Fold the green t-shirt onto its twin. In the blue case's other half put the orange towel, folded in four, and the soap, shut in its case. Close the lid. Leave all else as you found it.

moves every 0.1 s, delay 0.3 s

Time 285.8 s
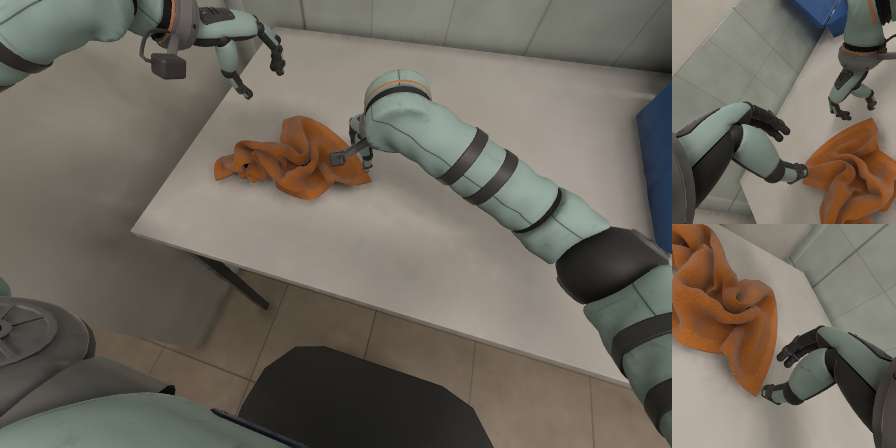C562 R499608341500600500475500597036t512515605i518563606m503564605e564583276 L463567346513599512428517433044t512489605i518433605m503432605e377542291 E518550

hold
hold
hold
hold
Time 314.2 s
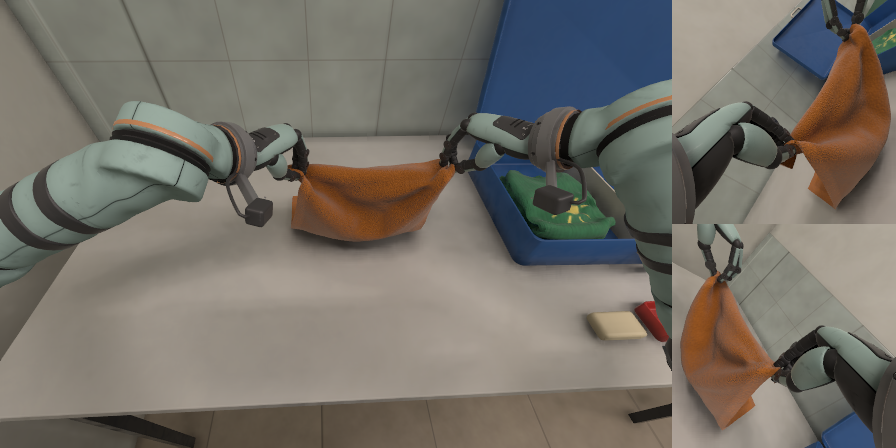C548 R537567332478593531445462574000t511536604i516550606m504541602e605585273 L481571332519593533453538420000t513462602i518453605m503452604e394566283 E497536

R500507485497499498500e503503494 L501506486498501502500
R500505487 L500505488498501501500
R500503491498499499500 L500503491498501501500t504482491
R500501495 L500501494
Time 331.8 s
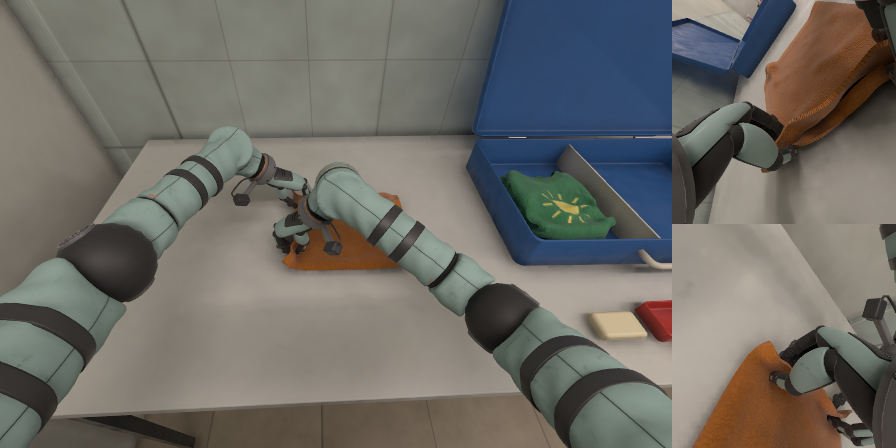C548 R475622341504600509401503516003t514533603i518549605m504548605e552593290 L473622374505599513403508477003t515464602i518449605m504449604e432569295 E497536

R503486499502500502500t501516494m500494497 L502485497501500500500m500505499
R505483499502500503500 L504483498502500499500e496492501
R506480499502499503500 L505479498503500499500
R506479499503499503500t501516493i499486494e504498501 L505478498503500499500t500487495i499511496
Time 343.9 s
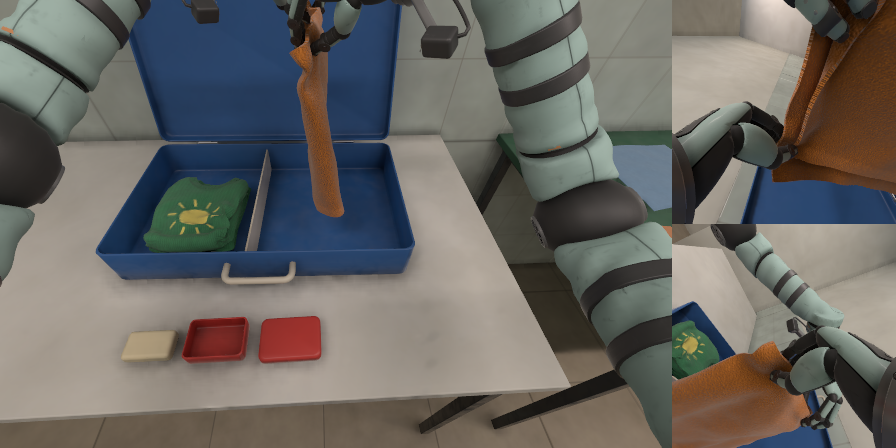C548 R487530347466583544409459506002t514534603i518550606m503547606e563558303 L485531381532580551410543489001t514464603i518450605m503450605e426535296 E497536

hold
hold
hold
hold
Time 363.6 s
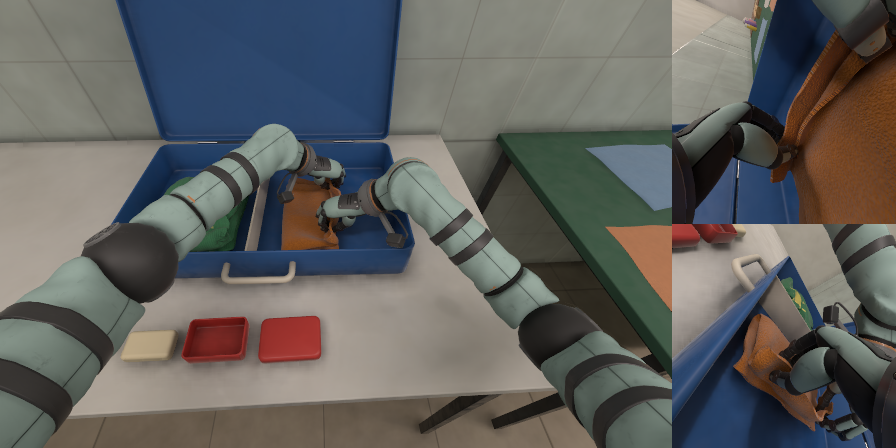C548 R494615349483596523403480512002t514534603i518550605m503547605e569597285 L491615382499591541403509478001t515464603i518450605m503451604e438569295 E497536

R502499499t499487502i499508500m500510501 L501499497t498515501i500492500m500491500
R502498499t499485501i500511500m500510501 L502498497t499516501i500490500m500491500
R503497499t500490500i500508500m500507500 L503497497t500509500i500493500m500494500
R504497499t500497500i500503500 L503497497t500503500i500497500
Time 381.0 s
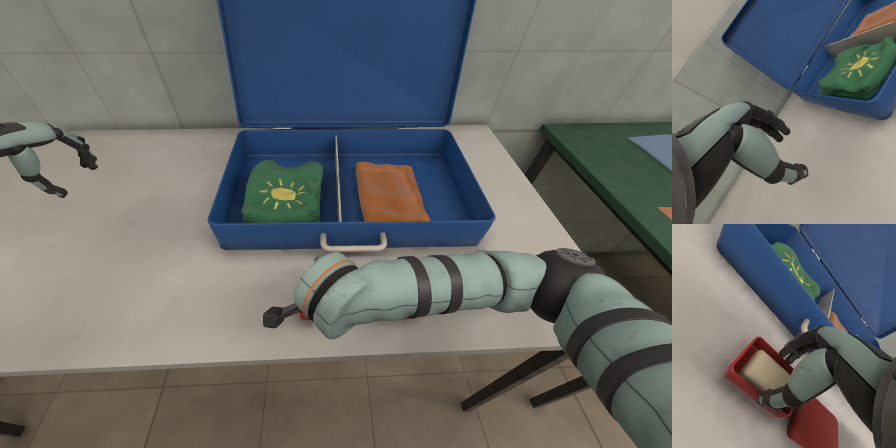C548 R491617313500600500494500600052t513507605i518572605m503571605e567581296 L397572337502598517472517406044t512489604i518433605m503432605e364535238 E497536

hold
R501495499t500495500i500505500m500505500
R501491499
R502488499
R503487499
R503488499
R503490499t500497500i500503500m500503500
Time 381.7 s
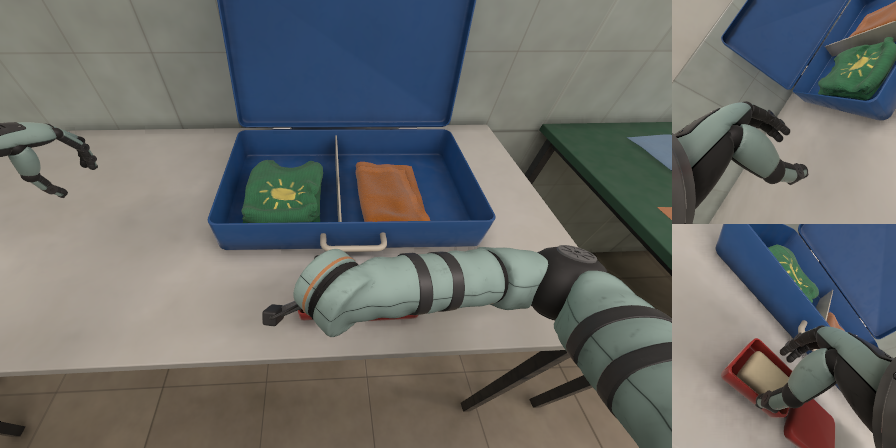C548 R491614313500600500494500600060t513503605i518576605m503576605e567579297 L397572337502598517472517406044t512489604i518433605m503432605e364535238 E497536

R506492499t500491500i500508500m500509500
R510494500i500506501m500509500
R515494500i500506500
R520495500
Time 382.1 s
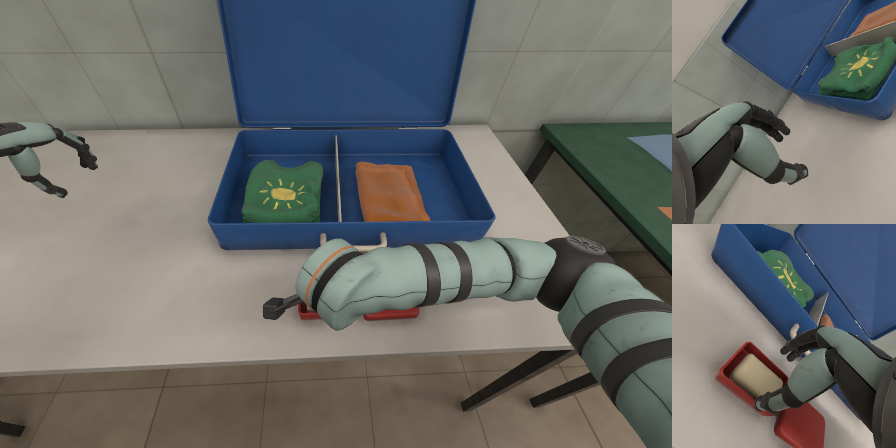C548 R493610313500600500494500600067t513499605i518579605m503579605e568576298 L397572337502598517472517406044t512489604i518433605m503432605e364535238 E497536

R523496500
R524496500
R522496500
R521498500t500498499i500504499m500502500e519503491
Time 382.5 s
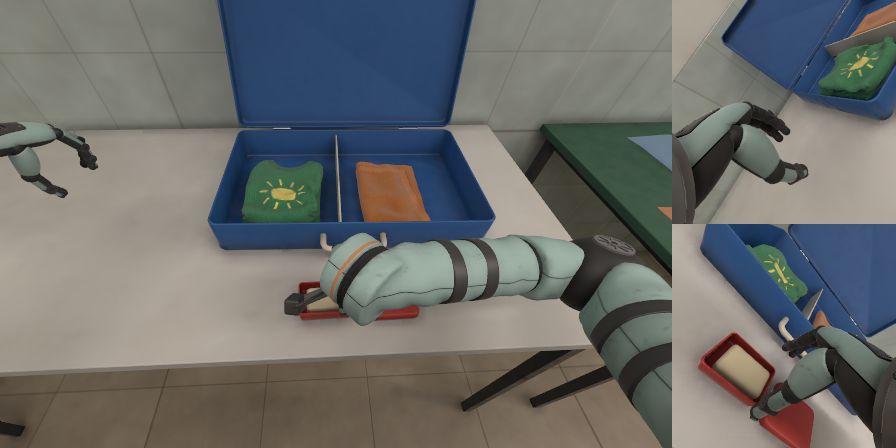C548 R501609313500600500494500600079t513493604i518584606m503585605e576575296 L397572337502598517472517406044t512489604i518433605m503432605e364535238 E497536

R519500501
R518502500i500503499
R518504500
R518506500
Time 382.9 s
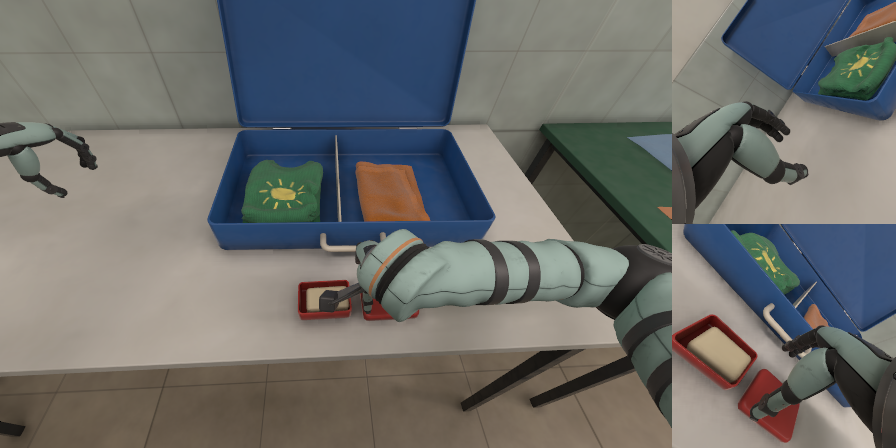C548 R510608314500600500494500600081t513492604i518586605m503587605e586575293 L397572337502598517472517406044t512489604i518433605m503432605e364535238 E497536

R517506500
R514506500
R510505499
R507502499
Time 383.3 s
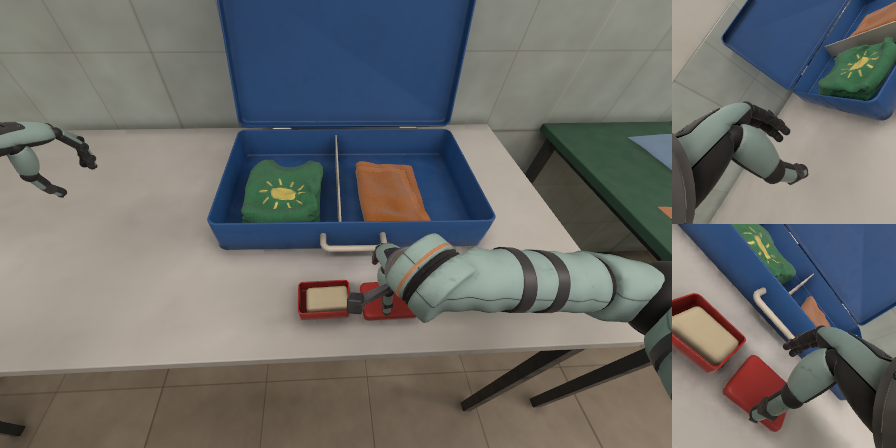C548 R517611315500600500494500600081t513492603i518587605m503587605e593576288 L397572337502598517472517406044t512489604i518433605m503432605e364535238 E497536

R504500499
hold
hold
R500504499m500501500
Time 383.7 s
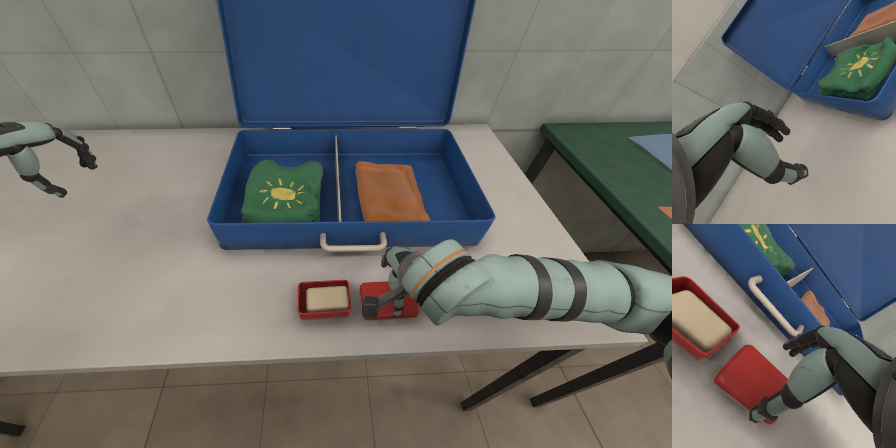C548 R520613315500600500494500600081t513491603i518587605m503587605e596577285 L397572337502598517472517406044t512489604i518433605m503432605e364535238 E497536

R500509499t500499500i500501500
R500512499
R500513499500499500500
R500512499
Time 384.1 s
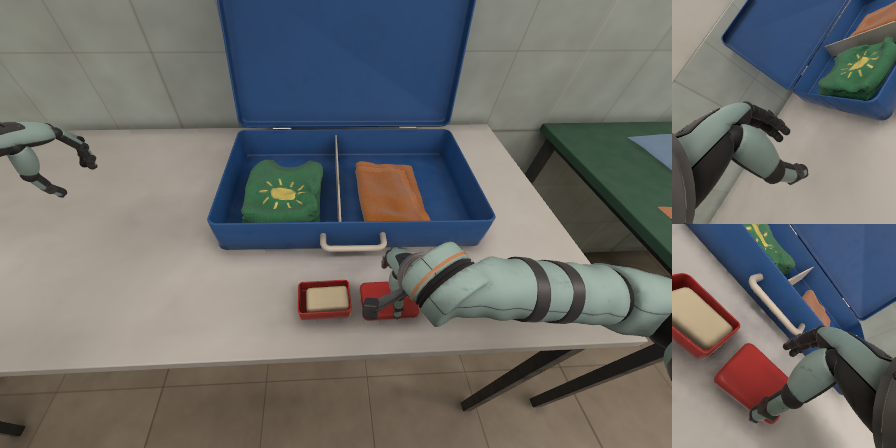C548 R520616315500600500494500600081t513491603i518588605m503588605e596579285 L397572337502598517472517406044t512489604i518433605m503432605e364535238 E497536

R500511499
R501508499
R501506499
R501504499
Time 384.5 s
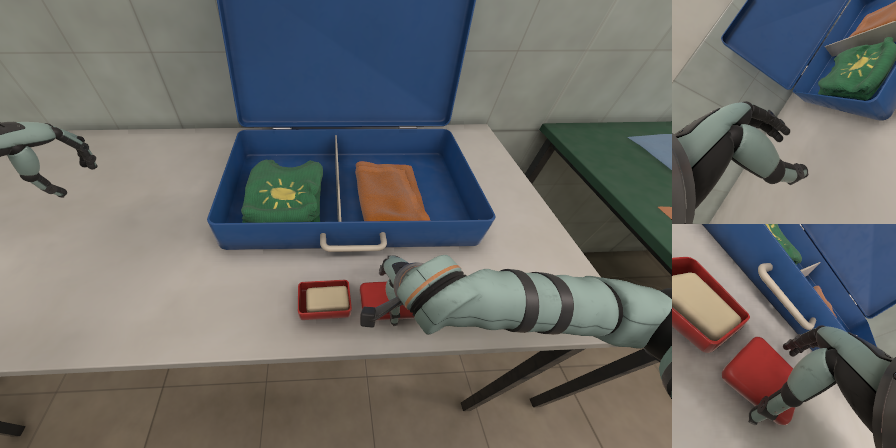C548 R520621315500600500493500600081t513490603i518587605m503588605e596582283 L397572337502598517472517406044t512489604i518433605m503432605e364535238 E497536

R500502499
hold
hold
hold
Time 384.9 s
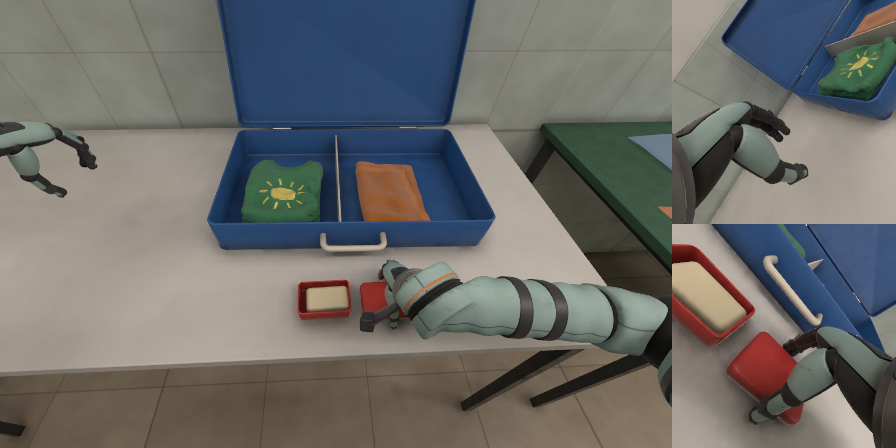C548 R520624315500600500493500600081t513490603i518587605m503588605e596584282 L397572337502598517472517406044t512489604i518433605m503432605e364535238 E497536

Rt500504501i500497501
Rt500509502m500498500
Rt500504501i500498500
Rt500504501m500499500
Rt500507501i500497501m500498500
Rt500513501i500495501m500496500
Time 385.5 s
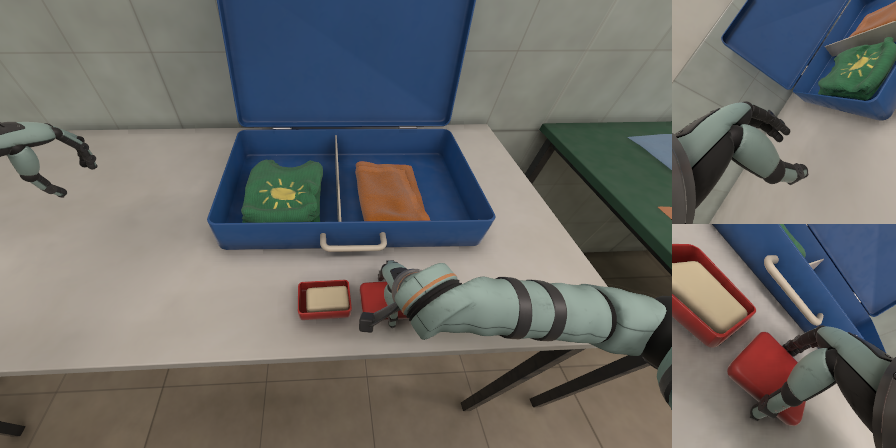C548 R520624315500600500493500600077t513496605i518584606m503587605e596584282 L397572337502598517472517406044t512489604i518433605m503432605e364535238 E497536

Rt500514501i500495501
Ri499493501m500496500
Rt501510500i499490501m500497500
Rm500496500
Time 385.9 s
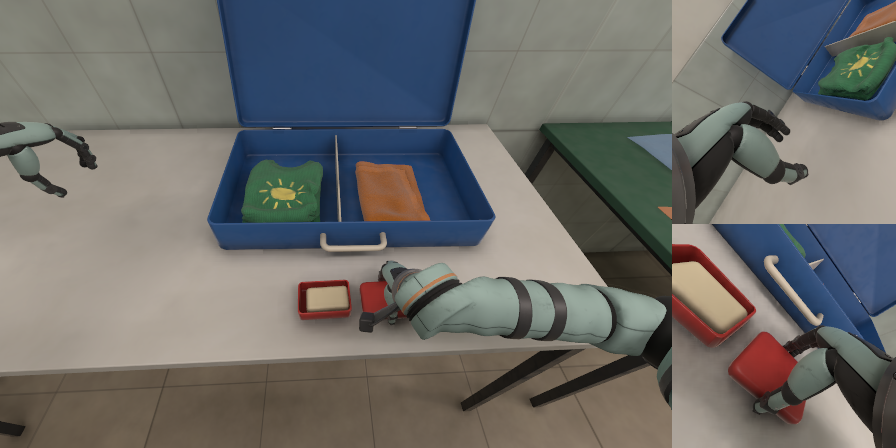C548 R520624315500600500493500600069t513501605i518583606m503583605e596584282 L397572337502598517472517406044t512489604i518433605m503432605e364535238 E497536

Rt501511500i500490501
Rt501512500m500496500
hold
R501496499
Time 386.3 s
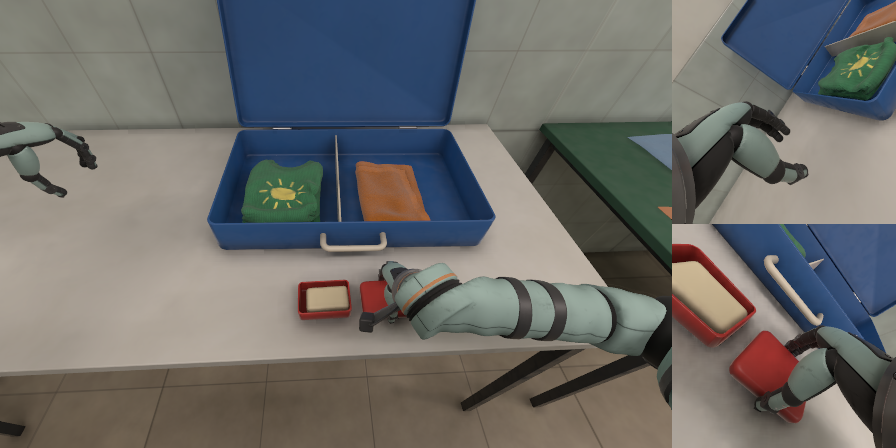C548 R520624315500600500493500600067t513501605i518581606m503582605e596584282 L397572337502598517472517406044t512489604i518433605m503432605e364535238 E497536

R501492499
R501487499
R500485499
R500485499
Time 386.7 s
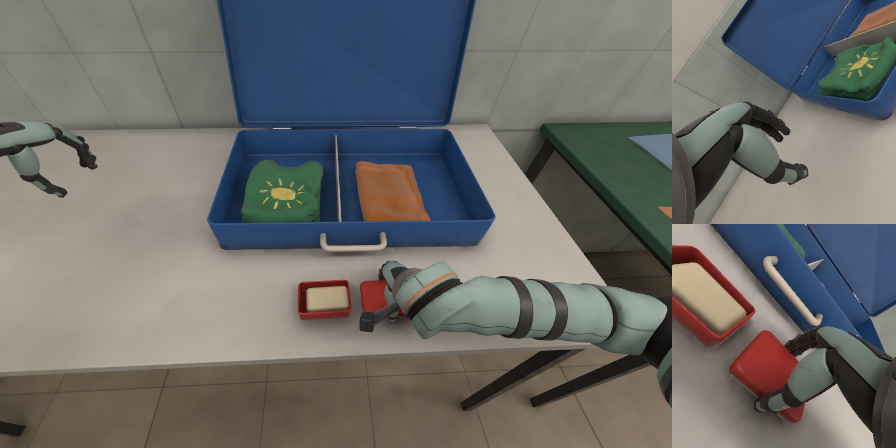C548 R520623315500600500493500600067t513501605i518581606m503581605e596583282 L397572337502598517472517406044t512489604i518433605m503432605e364535238 E497536

R501485499
R498487499
R494490499
R489491499
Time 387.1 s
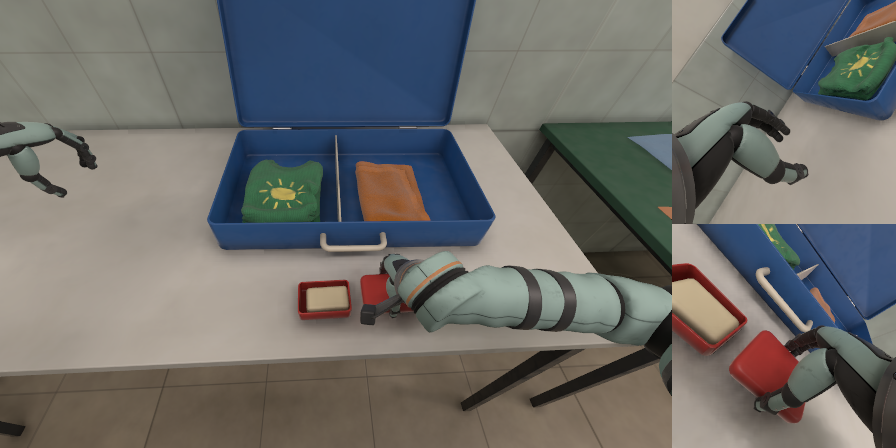C548 R520617315500600500493500600067t513501605i518581606m503581605e596580284 L397572337502598517472517406044t512489604i518433605m503432605e364535238 E497536

R484492498
R481493498
R480494498
R479496497
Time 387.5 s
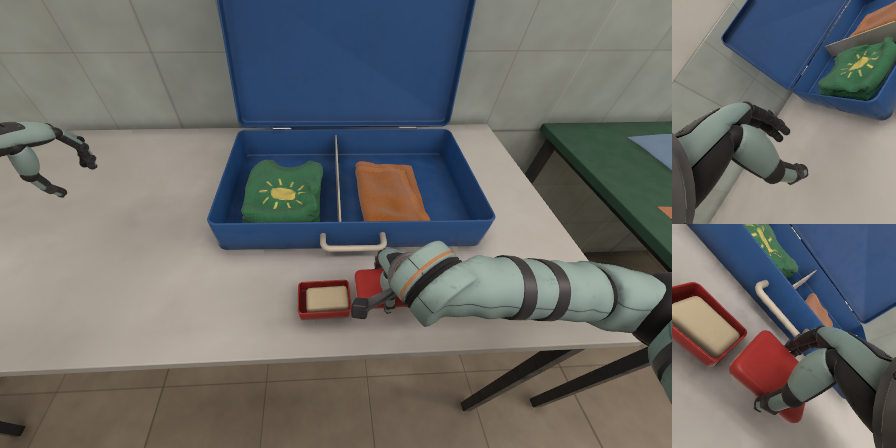C548 R514613314500600500493500600067t513501605i518581606m503581605e591579288 L397572337502598517472517406044t512489604i518433605m503432605e364535238 E497536

R479497498
R478498498
R478499498
R480498498
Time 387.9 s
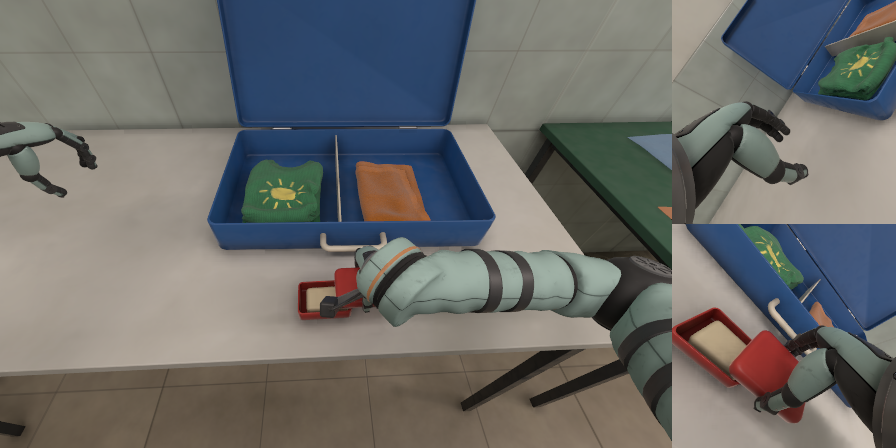C548 R504612314500600500494500600067t513501605i518581606m503581605e581579293 L397572337502598517472517406044t512489604i518433605m503432605e364535238 E497536

R482498497
R486499497
R490500499
R493502499
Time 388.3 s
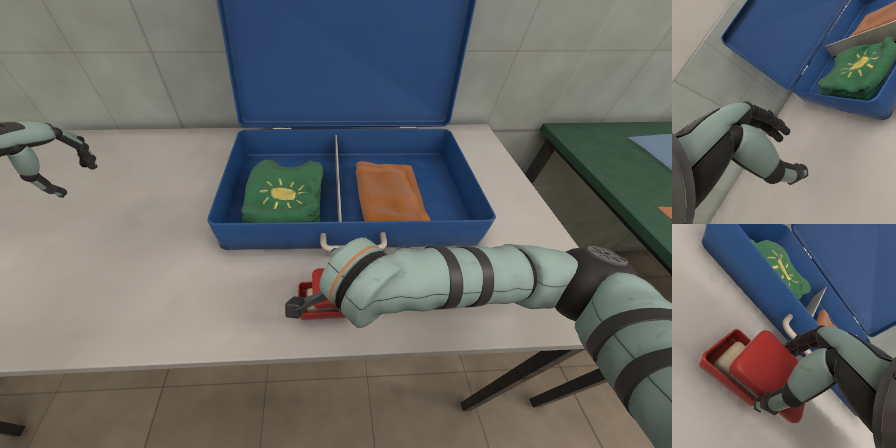C548 R496612313500600500494500600067t513501605i518581606m503581605e571579296 L397572337502598517472517406044t512489604i518433605m503432605e364535238 E497536

R494504498
R496504498
R497502499
R499501499
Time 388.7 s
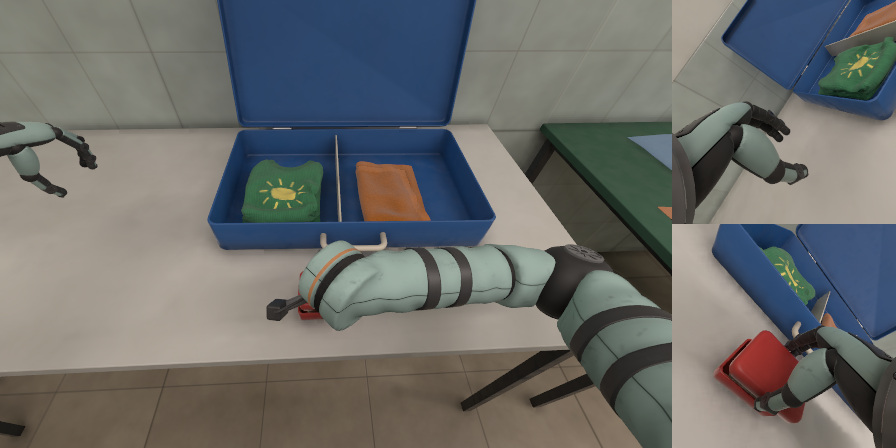C548 R492613313500600500494500600067t513501605i518581606m503581605e567580297 L397572337502598517472517406044t512489604i518433605m503432605e364535238 E497536

hold
hold
R501498499
hold
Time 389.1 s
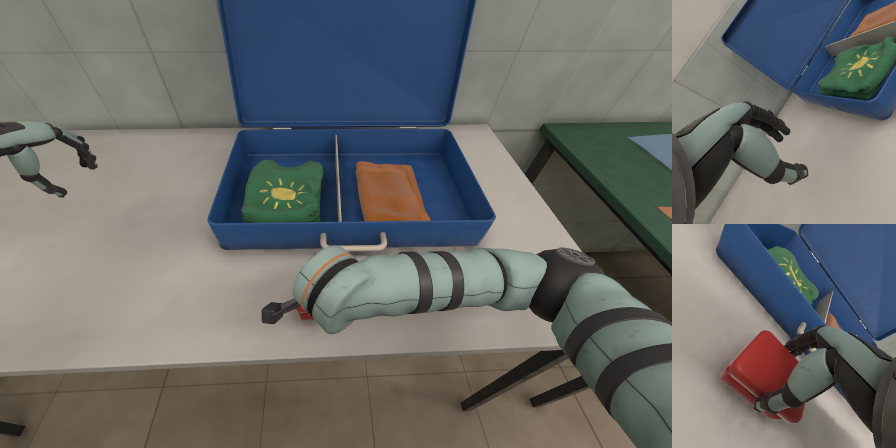C548 R491615313500600500493500600067t513501605i518581606m503581605e567581296 L397572337502598517472517406044t512489604i518433605m503432605e364535238 E497536

hold
R500500499
R500501499
R500502499
R500502499
R500502498
R501503498
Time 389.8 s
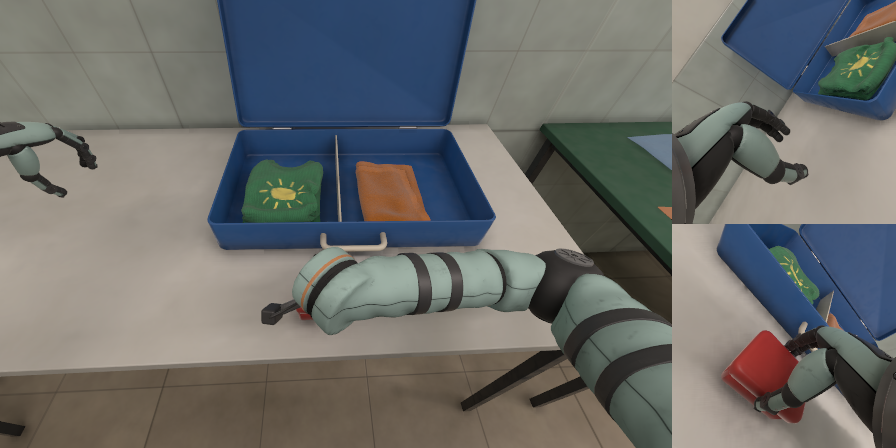C548 R491615313500600500493500600067t513501605i518581606m503581605e566582296 L397572337502598517472517406044t512489604i518433605m503432605e364535238 E497536

R501503499
R501502499
R501501499500499500500
R501500499t499513501i500492501
